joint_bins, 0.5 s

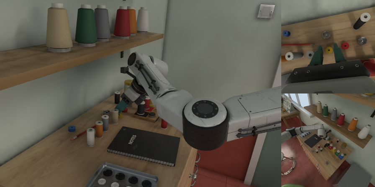R joints 3 73 76 87 -47 -78 134, 790 -463 888, 44 -36 -82, -63 -78 0, 36. Torso joints 337. Base. Camera 975 344 1281, -29 -88 -36, -96 29 7

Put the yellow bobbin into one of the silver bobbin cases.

129 124 130 124 131 133 129 57 128 128 128 128
